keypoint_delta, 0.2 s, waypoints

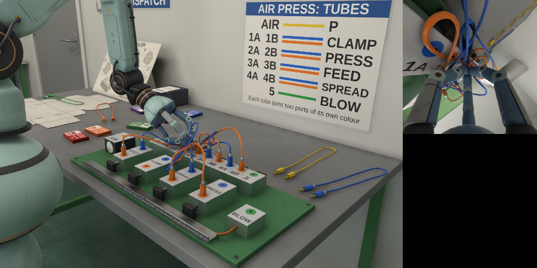R -38 334 903, 71 54 -45, 56 -82 -10, 7, tips 0 -15 147, 9 4 144, -10 0 145. Base. Camera 406, 0 34 94, 100 0 0

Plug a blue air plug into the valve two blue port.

R504499498496505504489518505i487497492m514501494 B500500500
